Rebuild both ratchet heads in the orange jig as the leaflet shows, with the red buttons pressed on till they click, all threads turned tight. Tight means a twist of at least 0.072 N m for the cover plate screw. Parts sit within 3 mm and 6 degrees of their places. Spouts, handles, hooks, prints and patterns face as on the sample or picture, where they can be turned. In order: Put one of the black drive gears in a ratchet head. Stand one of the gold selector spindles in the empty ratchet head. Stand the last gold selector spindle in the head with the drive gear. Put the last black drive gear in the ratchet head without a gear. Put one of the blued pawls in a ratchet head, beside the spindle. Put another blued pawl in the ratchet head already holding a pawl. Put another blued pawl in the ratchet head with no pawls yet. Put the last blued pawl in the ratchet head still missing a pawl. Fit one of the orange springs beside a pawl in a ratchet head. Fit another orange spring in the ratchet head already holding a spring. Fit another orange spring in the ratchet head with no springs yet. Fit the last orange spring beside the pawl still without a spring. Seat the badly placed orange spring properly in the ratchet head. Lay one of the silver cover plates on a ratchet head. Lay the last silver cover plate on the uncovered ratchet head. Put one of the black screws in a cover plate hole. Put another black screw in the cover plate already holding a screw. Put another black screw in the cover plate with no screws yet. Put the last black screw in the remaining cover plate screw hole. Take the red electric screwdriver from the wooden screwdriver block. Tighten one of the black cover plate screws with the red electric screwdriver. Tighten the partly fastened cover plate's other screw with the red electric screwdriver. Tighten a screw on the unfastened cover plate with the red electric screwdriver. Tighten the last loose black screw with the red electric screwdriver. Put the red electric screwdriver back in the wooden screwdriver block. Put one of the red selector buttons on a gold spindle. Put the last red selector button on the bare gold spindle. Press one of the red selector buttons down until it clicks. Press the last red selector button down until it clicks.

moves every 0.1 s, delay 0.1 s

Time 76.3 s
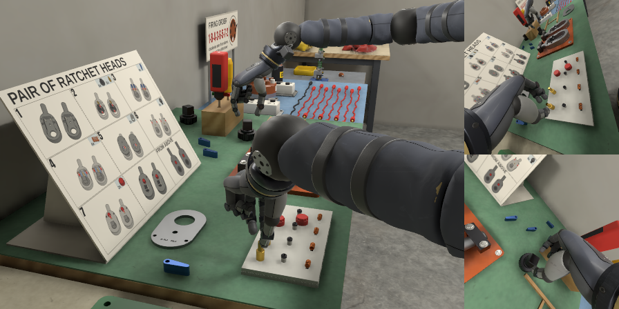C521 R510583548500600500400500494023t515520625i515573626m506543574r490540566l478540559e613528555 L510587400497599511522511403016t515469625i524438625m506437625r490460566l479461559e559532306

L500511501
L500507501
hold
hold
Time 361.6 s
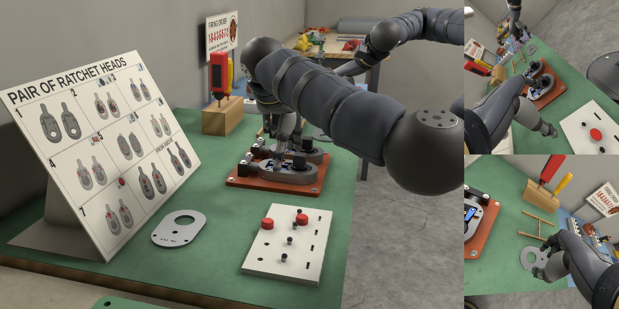C521 R569580545500600500421500561033t514514626i515581627m506543586r490541566l479539559e638530595 L525577454500600500462500408096t515512623i524395625m507394626r490460566l478461559e553542367

Rt501478497m500553531
Ri506511497m502540510
Rm502520501
Rm501510500
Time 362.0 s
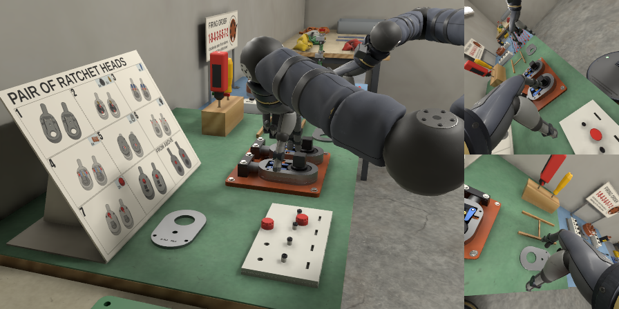C521 R569580545500600500421500561096t515488623i523602625m506602626r490541566l479539559e638530595 L525577454500600500462500408096t515512623i524395625m507394626r490460566l478461559e553542367

hold
hold
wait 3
R500501501500499500500t500504502i500499500m500496500 L499500499500499500500t500491502i500504501m500504500
R500503503500497500500i500498500m500495500 L496500498500496500500i500505501m500505500
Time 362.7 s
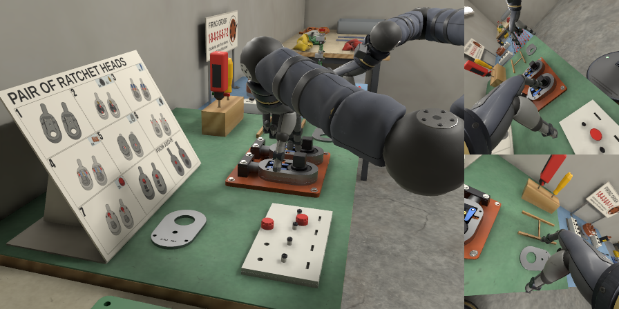C521 R569580545500600500421500561096t515488623i524601626m506607626r490541566l479539559e638530595 L525577454500600500462500407096t515512623i524395625m507394626r490460566l478461559e553542367

R499509509500493500500t500506501i500499499 L492500495500492500500i500505501
R499514514500489500500t500506501m500496500 L487499493500487500500t500497500i500500499m500504500
R499518518500486501500m500496499 L484499491500484500500m500504500
R498520519501485501500 L482500490500482500500i501496498m500504500
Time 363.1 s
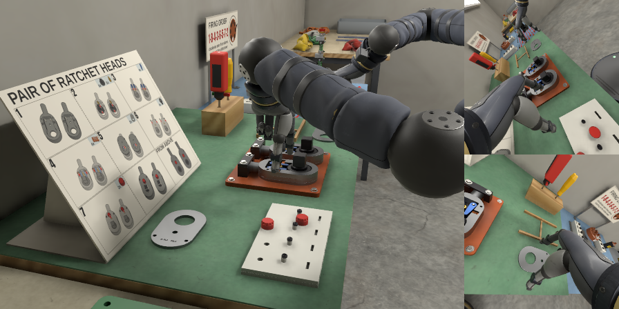C521 R569584550500600500414500551089t515494624i523595627m506601626r490541566l479539559e647531597 L521577451501600500476500403086t515503625i523405627m506400626r490460566l478461559e555542364

R498519518501485501500i501508498m500497500 L481500490500481500500i501496498m500503500
R498516515500487501500 L480500489500481501500i501496498
R499510511500492501500i500507498 L481500489500482501500t500497500i500493498
R500505505500496500500t500504501i500499500m500496500 L481500489500482501500t500492501i500495499m500503500r500500497l501500498
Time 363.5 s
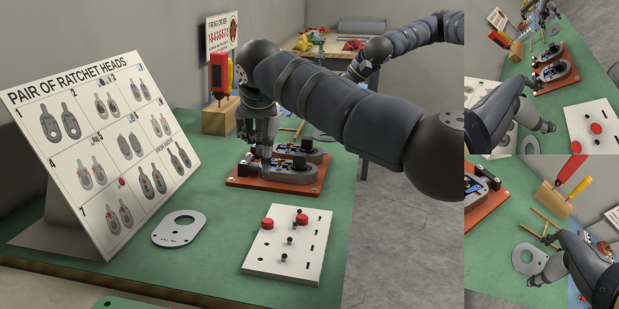C521 R568592557499600500405499531089t516496625i524603625m506597625r490541566l479539559e656532597 L512577446500600500507500400083t515502624i524405627m506403625r490460566l478461559e557541360

R500502502t499501500i500498500m500499500 L481500490500482500500t500501500i500496498m500501500r499500500l501500501
Ri500496500 L481500490500481500500r500500501
Ri500496500 L481500490500481501500i500500499m500499500e503493494
Rt500502500i500499500m500499500 L481500490500482501500i500502500
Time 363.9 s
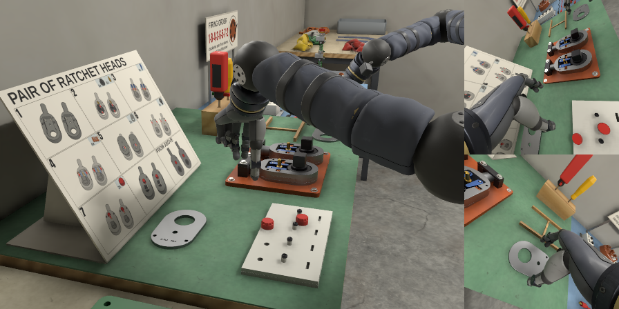C521 R568593558499600500405499530085t515498625i524599626m506596625r490541566l479539559e657532597 L504577443500600500531500405084t515502625i524401626m506404625r490460566l479461560e559539358

Rt500511501i500496501m500494500r500500498l500501498 L481500490500482501500
Rt500502500i500499500m500499500r500499500l500500501 L481502489500481500500i500502500
Rt500497499m500503500r500500501l500500501 L481505489500481500500
L481509490500482501500
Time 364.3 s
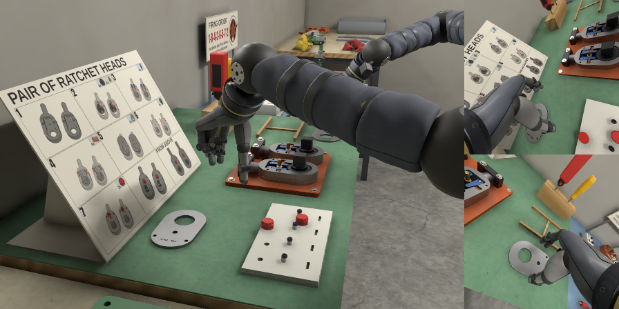C521 R568593558499600500405499530076t515503625i524596626m506593625r490540565l478539559e657532597 L496577438500600500556500417084t515503625i524404626m506404625r490460566l479461560e559539357

L482513490500482501500
L481515490500481500500
L481516490500481500500
L481516490500482501500
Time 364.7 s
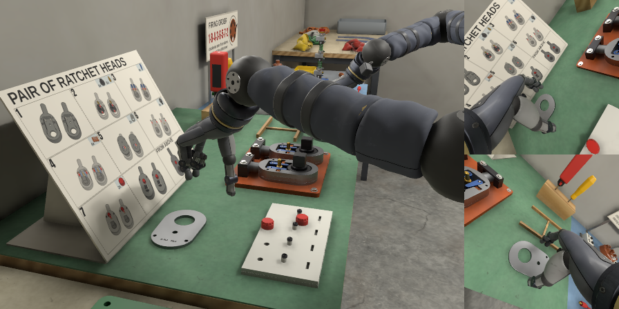C521 R568593558499600500405499530084t515498624i524596626m506597625r490540566l478539560e657532597 L488583434500600501577500436084t515503625i524404626m506404625r490460566l479461560e559540358

L481516490500482501500
L482515490500482500500
L483514490500483500500
L485512492500485501500
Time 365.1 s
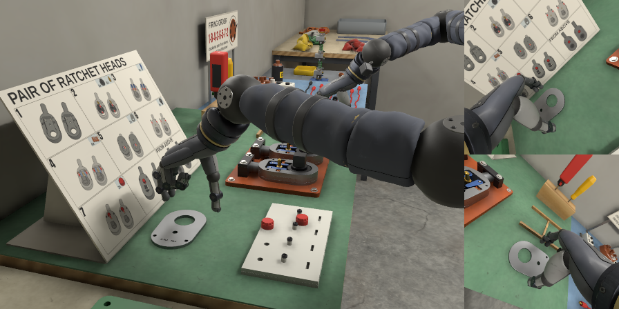C521 R568593558499600500405499530084t515498624i524596626m506597625r490540566l478539560e657532597 L479590429500600501592501461084t515503625i524404626m506404625r490460566l479461560e557543361

L490508495499490501500
L495504497499495500500
L498502499500498500500
hold
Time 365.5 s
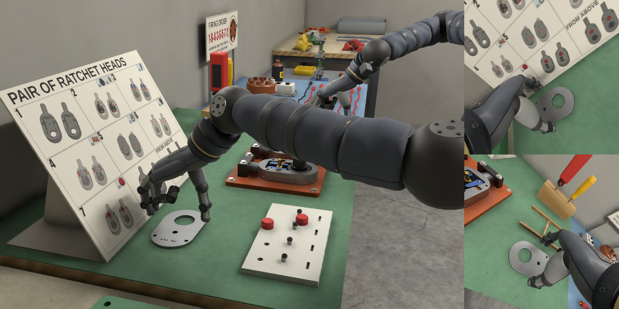C521 R568593558499600500405499530084t515498624i524596626m506597625r490540566l478539560e657532597 L476593427499600500596501471084t515503625i524404626m506404625r490460566l479461560e556544362

hold
hold
L502502500
L503505500
L502510500
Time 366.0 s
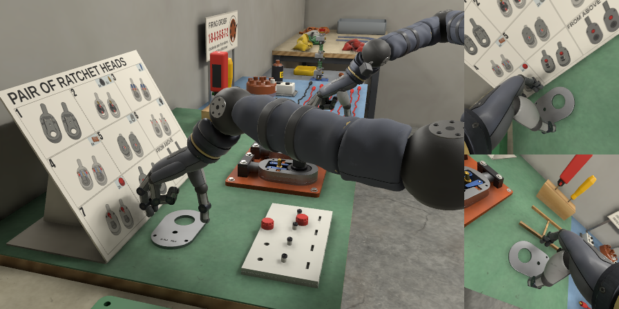C521 R568593558499600500405499530084t515498624i524596626m506597625r490540566l478539560e657532597 L476594427499600500596501471084t515503625i524404626m506404625r490460566l479461560e556545362

L500513500e500501501
L500511501
L500507500
L500504500
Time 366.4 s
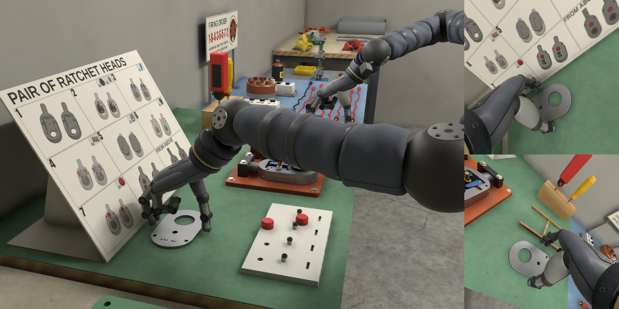C521 R568593558499600500405499530084t515498624i524596626m506597625r490540566l478539560e657532597 L476598428499600500596501471084t515503625i524404626m506404625r490460566l479461560e557545362

hold
hold
Lt500496500i500503500m500504500
Li500504500m500505500
Lt500496500i500504500
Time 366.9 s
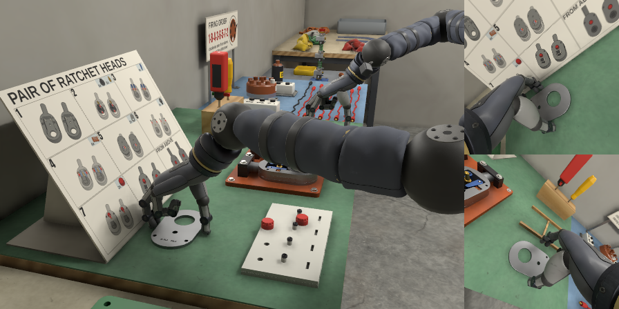C521 R568593558499600500405499530084t515498624i524596626m506597625r490540566l478539560e657532597 L476599428499600500596501471078t515500625i524406626m506407625r490460566l479461560e557545362

Lt500496500i500499500m500500499
Lt500496500m500499500
Lt500501500i501500500m500501500
Lt500485500i500509500m500509500r500500498l500500498
Lt502468497i499518500m500517498r500500497
Lt503456492i498522499m499522496l500500497
L501500500t502464495i499516500m499516498r500500497
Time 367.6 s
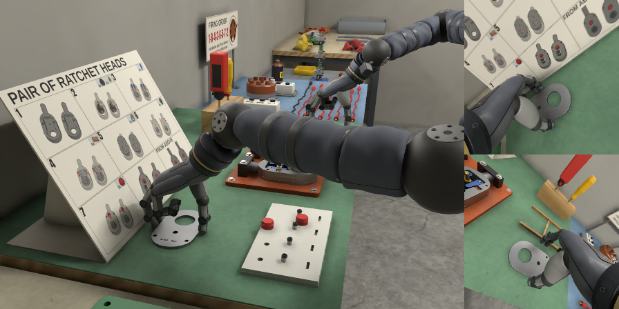C521 R568593558499600500405499530084t515498624i524596626m506597625r490540566l478539560e657532597 L476598428499600500596501471059t515488625i523415626m506412625r490460564l479461558e556545362

L500502500i499512500r500500497l501500497
L500501499t503470494i499513500m500515498
L500501499t503468493m500516497r500500497l501499498
Lt503468493i499514499m500517497l500500498
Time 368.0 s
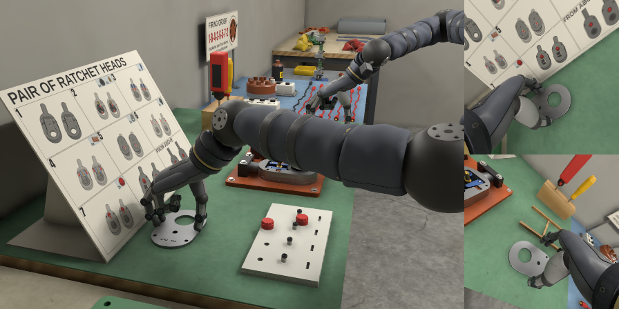C521 R568593558499600500405499530084t515498624i524596626m506597625r490540566l478539560e657532597 L476598428499600501596501471059t514487625i523415626m506412625r491460561l479461555e557545362

L500501500t503467493i499515499r499500497l500500498
Lt504466492m500518497l500500498
hold
Lr500499498l500499499
hold
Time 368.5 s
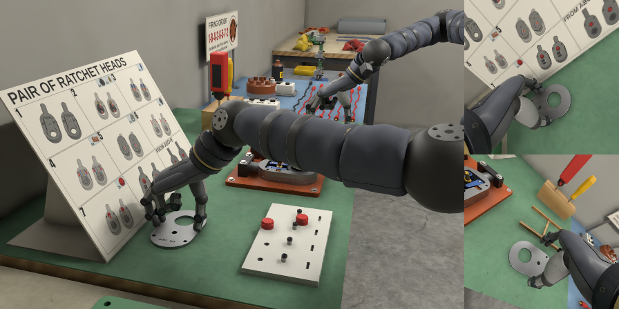C521 R568593558499600500405499530084t515498624i524596626m506597625r490540566l478539560e657532597 L476598428499600501596501471059t513487625i524415626m507412625r490459557l478459552e557545362

hold
L500500500r500498499l500499499
L500498500
L500496500
L501492501500501500500
L504488504500504500500
L509485509500507500500
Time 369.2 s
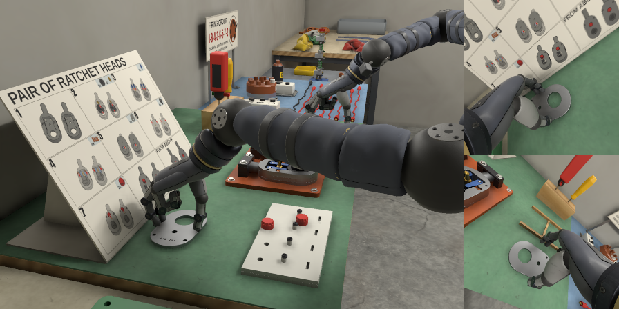C521 R567593558499600500405499530084t515498624i524596626m506597625r490540566l478539560e657532597 L477596428499600500595501470058t513486625i524415626m507412626r490458556l478458551e557544362

L515481515500512500500
L520479519500516500500
L522478521500519500500
L522478522500519500500
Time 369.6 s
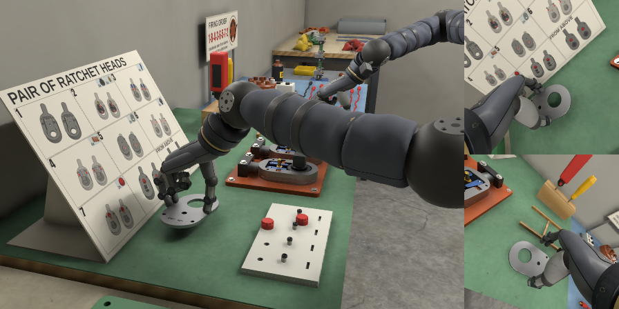C521 R568593558499600500405499530084t515498624i524596626m506597625r490540566l478539560e657532597 L485588436499600500586501449058t513486625i524415626m507412626r490458556l478458551e557542361

L522478522500519500500
L523479522500519500500
L523480522500519499500
L522482522500519499500
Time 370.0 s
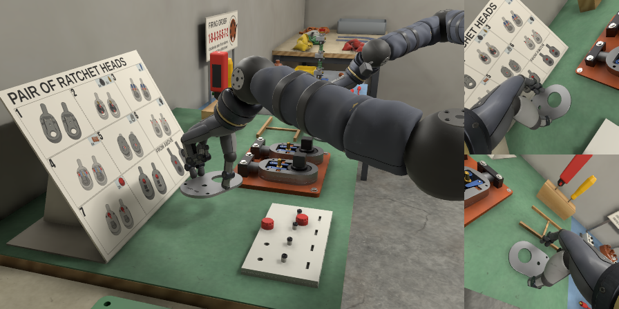C521 R568593558499600500405499530084t515498624i524596626m506597625r490540566l478539560e657532597 L494579445499600500568501426058t513486625i524415626m507412626r490458556l478458551e556540361

L522488522500519500500e495495506
L523493522500519500500
L523497522500519500500
L522498522501518500500
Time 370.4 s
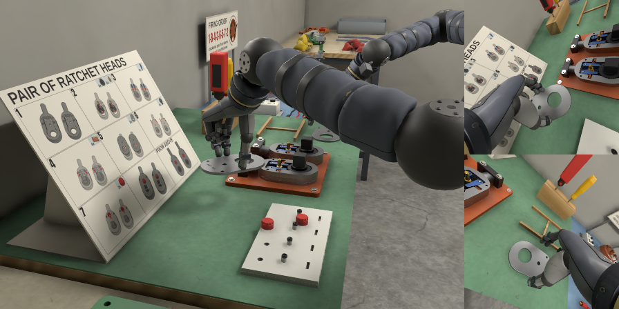C521 R568593558499600500405499530084t515498624i524596626m506597625r490540566l478539560e657532597 L503576453499600500547500412058t513486625i524415626m507412626r490458556l478458551e554539365

L522499522501518499500
L523499521500519499500
L523499521500519500500
L523499522500519500500
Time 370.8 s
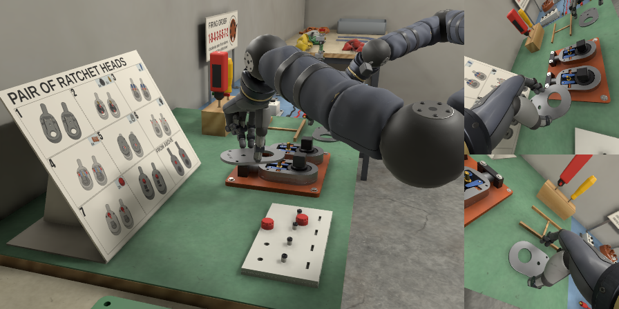C521 R568593558499600500405499530084t515498624i524596626m506597625r490540566l478539560e657532597 L513576464500600501518501402058t513486625i524415626m507412626r490458556l478458551e551541370

L523499522500519500500
L522499522500518500500
L522501521500518500500e493501517
L521503521500518500500e493502519
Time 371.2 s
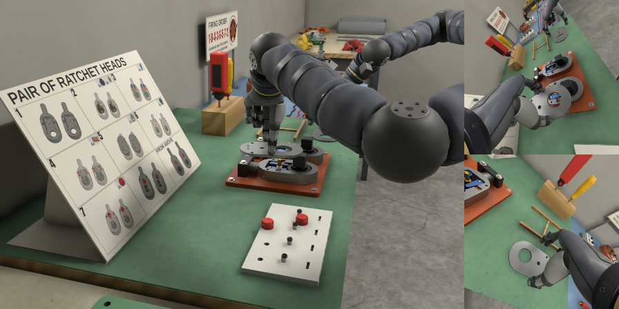C521 R568593558499600500405499530084t515498624i524596626m506597625r490540566l478539560e657532597 L523577473500600501490500401058t513486625i524415626m507412626r490458556l478458551e548542378

L519505518500516500500e494504519
L515506514500512499500e496504515
L509505508500507499500
L504504503501503500500
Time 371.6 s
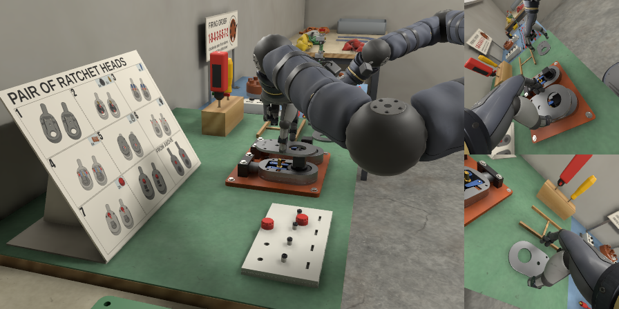C521 R568593558499600500405499530084t515498624i524596626m506597625r490540566l478539560e657532597 L529579479501600500472500404058t513486625i524415626m507412626r490458556l478458551e546544384

hold
hold
hold
hold
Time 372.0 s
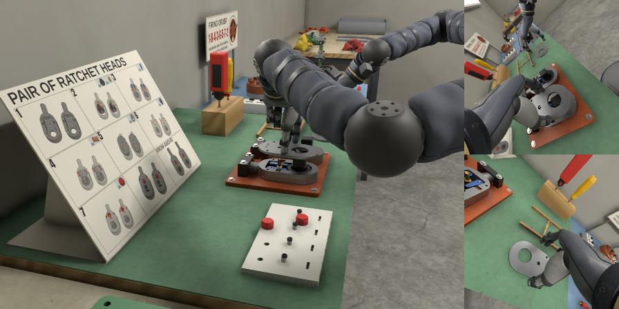C521 R568593558499600500405499530084t515498624i524596626m506597625r490540566l478539560e657532597 L530580480500600501471501404058t513486625i524415626m507412626r490458556l478458551e546544384

L500499499500498500500
L500499499500497500500
L501499499500497500500
L501499499500497500500
L501501499
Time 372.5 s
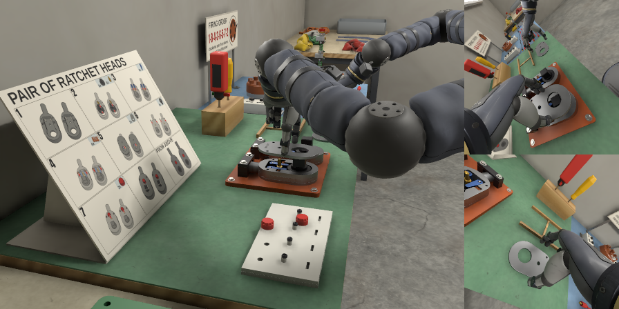C521 R568593558499600500405499530084t515498624i524596626m506597625r490540566l478539560e657532597 L530580479500600501474501403058t513486625i524415626m507412626r490458556l478458551e547544383

L500504499
L500508499
L500511499
L501513500
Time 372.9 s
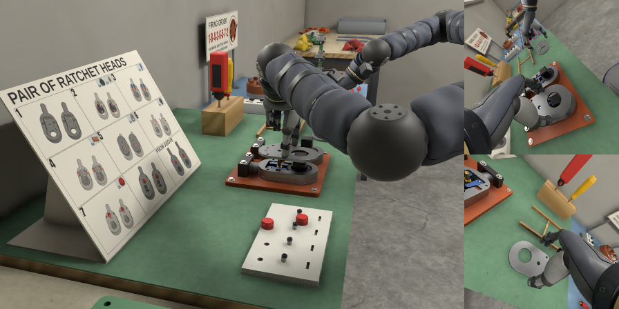C521 R568593558499600500405499530084t515498624i524596626m506597625r490540566l478539560e657532597 L530583479500600501475501403058t513486625i524415626m507412626r490458556l478458551e547546382

L501513500
L501510500
L500505500
L500502500
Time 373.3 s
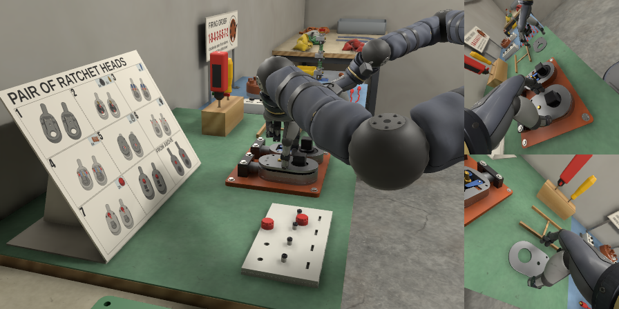C521 R568593558499600500405499530084t515498624i524596626m506597625r490540566l478539560e657532597 L530589479500600501476501403058t513486625i524415626m507412626r490458556l478458551e548548382

hold
hold
R500502499500499500500
R500505499 L501500499499501500500m499518496
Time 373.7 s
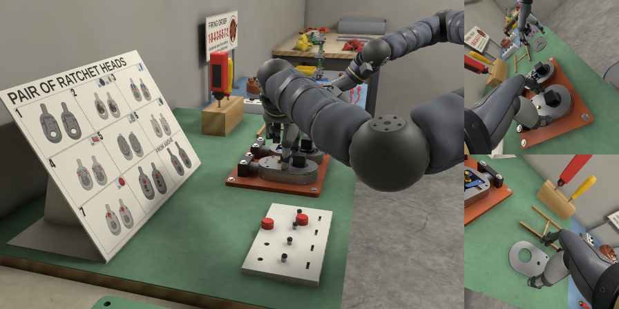C521 R568593558499600500405499530084t515498624i524596626m506597625r490540566l478539560e657532597 L530589479501600501475501403058t513486625i524415626m507412626r490458556l478458551e548549382

R500510499 Lt504478497i499509500m499512498r500500502l500501501
R500513500 Lt503500501i500497500m499500500r500501503l501502505
R500511500 Lt502516500i500489499m500492500r500502508
R500507500 Lt502519499i501487499m500490500r500501505l501501507
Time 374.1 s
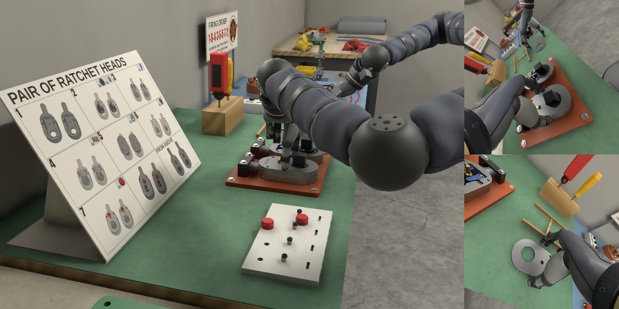C521 R568598558499600500404499529084t515498624i524596626m506597625r490540566l478539560e656533597 L530589479501600500475501403063t514488626i523411626m506410626r490459560l479460555e548548383

L500501500t502520498
R500501500 Lt501508499i500497500m500497500r500500502l500501502
Rt500506501i500497500m500496500 Lt500501500r500501503l500500501
Rm500495500 Lr500500502
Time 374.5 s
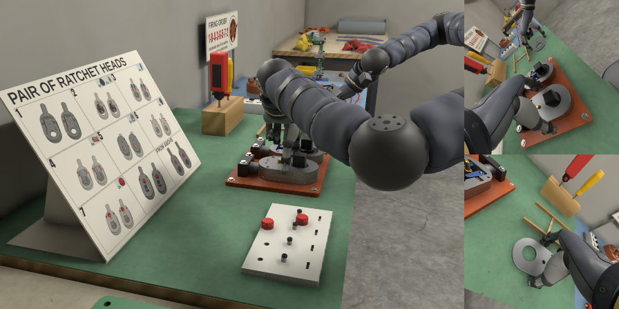C521 R568599558499600500404499529082t515499624i524596626m506596625r490540566l478539560e656533597 L530589479501600500475500403089t515506624i524402626m506402626r490460564l479461559e548549383

Rt500506500i500497500 Lr500500502
Ri500497500m500495500 Lt500499500
Rt500497500i500497500m500495500 Lt500499500
Rt500506500i500498500m500497500
Rt501508500r500500498l501500499
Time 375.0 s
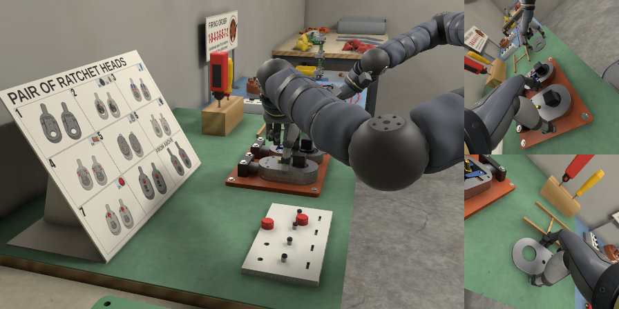C521 R567599558499600500404499529075t515501625i524592626m506590625r490540566l478539560e656533597 L530589479501600500475500403087t515504625i524402626m506402626r490460566l479461560e548549383

Rt501510500i500499500l501500498
Ri500497500m500497499r500500498 L500499500t500497500i500503500m500503500
Ri500496500m500495499r500500498 L499496500t500489500i500511500m500511500
Rt500507500i500495500l500500499 L498492498t500489500m500511500
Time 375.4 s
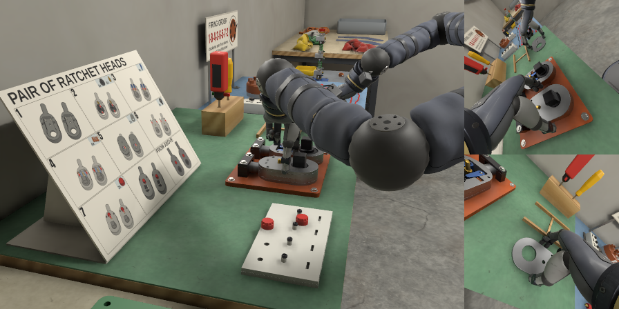C521 R568599558499600500404499529072t515505624i524592625m506591625r490540564l479539558e656533597 L530589479501600500475500403083t515502625i523404626m506404626r490460566l479461560e548548383

Rt500508500m500496500 L492490492t500490500i500510500m500511500
L483489485500499500500t500490500i500510500m500512500
L472490476500497500500t500490500i500511500m500512500
Rt500508500i500496500m500495500 L465492469500496500500t500491500i500511500m500513500
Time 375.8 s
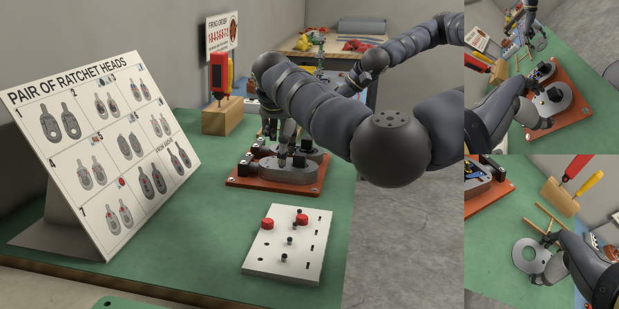C521 R568598558499600500404499529068t515507624i524590625m506589625r490540563l479539557e656533597 L523584473500600500477500403051t515487625i524421626m506422626r490460566l479461560e548546380

Rt500509500i500495500m500495500 L463493466500496500500t500491500i500512500m500513500e503491486
Rt501510500i500495500m500494500 L463493465500497500500t500490500i500513500m500513500
Rt501510500r500501499l500501499 L468494461500497500500t500490499i500507499m500506499
Rt501509500i500496501m500494500 L475495458500496500500t500489499i500507499m500505499
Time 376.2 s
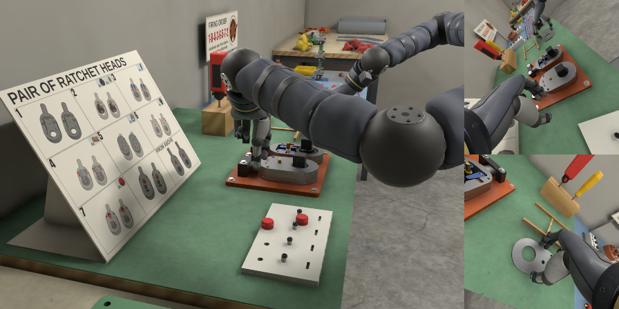C521 R567598557499600500404499529060t515511624i524586625m506587625r490540563l479539557e656534597 L509581459501600501481501402027t515477625i524434626m506436626r490460566l479461560e550543374

R500502500t501510499m500493499 L484498454499496501500t500492498i499506499m500506498r500500499l500500499
R500501500 L491500452499496501500t500499500i500502500m500502500r499500500l500501500
Rt501512499i499496500m500492499r500500499l500500499 L500503451500496500500t500499500i500501500m500501500e519495467
R501500500t501513499i499495500m500491499 L507506451500496499500t501485496i499507498m499506498r500500498l500500499
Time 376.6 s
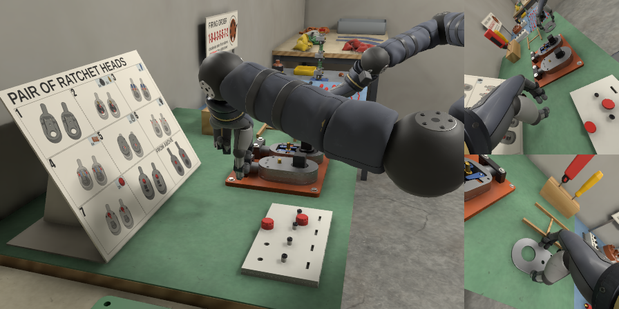C521 R567598557499600500404499529060t515512624i524585626m506587625r490541562l479540556e656533597 L503581439500600500487500401015t515469624i523439625m506440625r490460566l478461559e556542362

R501500500t501515499 L514510452499497500500t500499500i501500500m500499500r501500500l501500500
L519512454499497500500t500495499i500503499m500502499r500500499l501499499
Rt501517498i499493499m500489498r500500499l500500499 L522513455500497500500t499507503i501496502m501496502r500500501l500500501
L523513455500497500500
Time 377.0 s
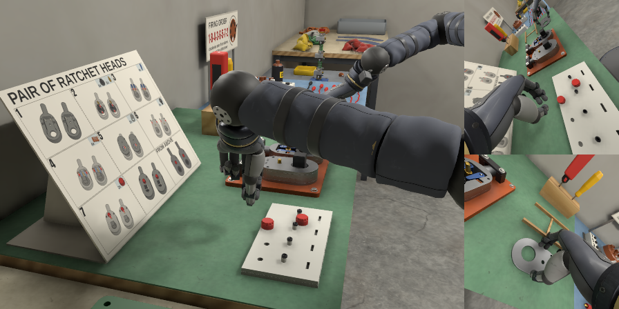C521 R568598557499600500404499529059t515512625i523585626m506587625r490541561l478540555e656533597 L510585419500600500492500400007t515463623i523442624m506441624r490460565l479461559e569541346

Rt501519497i499492499m500488498 L522512457500497500500i500497501m500497501l500500501
Rt501520497i500491500r499501499 L520511461
Rt502522497m500487498 L514509473500499499500
L507505485500499499500
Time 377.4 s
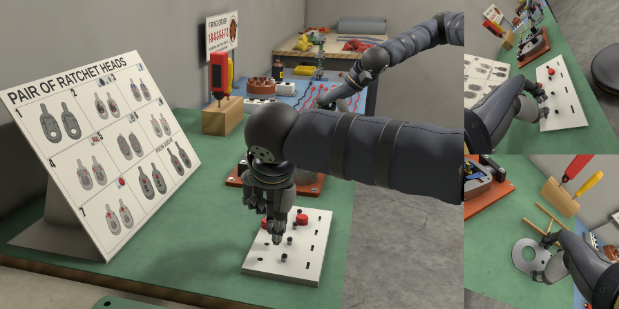C521 R568598557499600500404499529059t515512625i523585626m506587625r490541560l478540555e656533597 L518590401499600500496500400014t515468625i523439626m506439625r490460566l479461560e582537336

Rt502524496i499490500m500486498r500500499l501500499 L502502494
hold
Rt502526495i499489499m500485497r500500499 L500500500
Rt502528495i499488499m500484497l500501499
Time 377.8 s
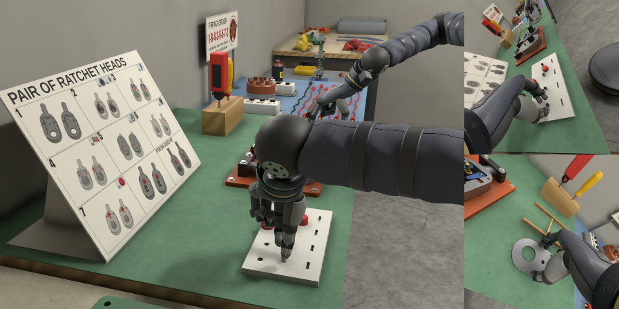C521 R568598557499600500404499529059t514512625i524585626m506587626r490542559l479540554e656533597 L519591399500600500496500400015t515468625i523438626m506438625r490460566l479461560e583536336

R500500500
R500499500t503530494i499487499m500483497r500501499
R500498500
R500495500t504532493i499486499m499482496
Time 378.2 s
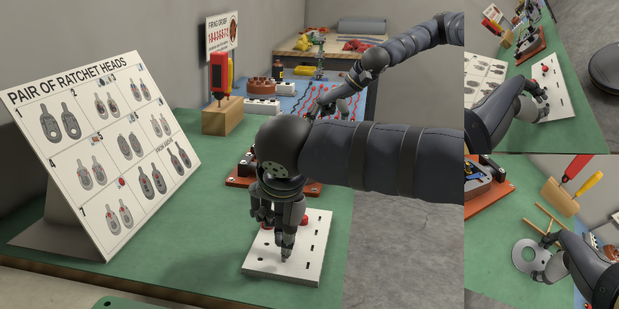C521 R568598557499600500404499529059t513512625i524585626m507587626r490542558l478541553e656533597 L519591399500600500496500400015t515468625i523438626m506438625r490460566l479461560e583536336

R499492499500499500500t504533492i498485499m499481496r500500499l500500499
R497489495500496501500t504534492
R495486491500492501500t504535491i499484498r500500499
R492482486500488500500t504536490i499483498m500480495
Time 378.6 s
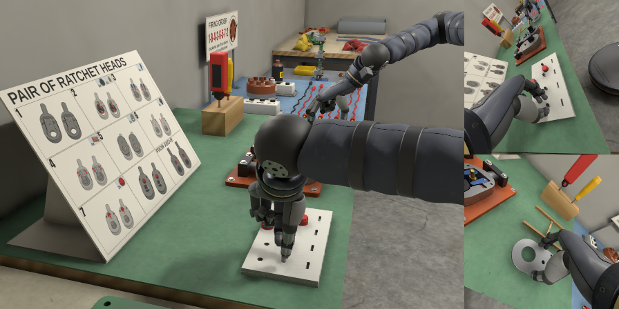C521 R566594556499600500403499524059t513513625i524585626m506587626r490542557l478541552e656533597 L519591399500600500496500400015t515468625i523438626m506438625r490460566l479461560e583536336

R489479482500484500500t505537490m500479495r500501499
R488478479500482500500t505538489i498482498m499478495
R488478478500481500500t506539489l500501499e484493499
R488479477500481500500e484491500
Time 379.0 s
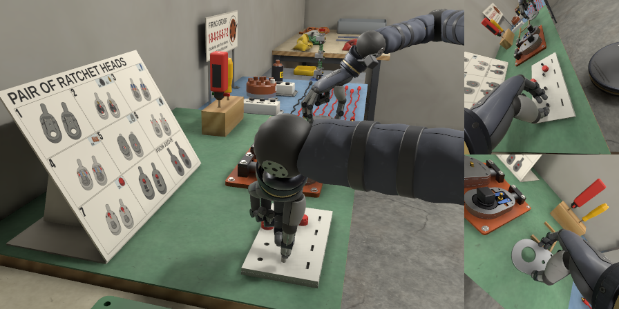C521 R561585547499600500400499498058t512513624i524585626m506587626r490543557l478541552e650530597 L519591399500600500496500400015t515468625i523438626m506438625r490460566l479461560e583536336

R488479478500481500500
R488480478500481500500
R488482479500481501500
R488488479500481501500
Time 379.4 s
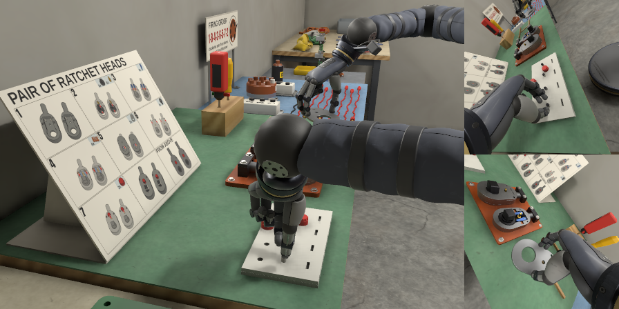C521 R556578538499600500405499470058t512513625i523585626m506587626r490543557l478542551e642528596 L519591399500600500496500400015t515468625i523438626m506438625r490460566l479461560e583536336

R488493479500482500500
R488497478500482500500
R487498478499481500500
R488499478499481500500
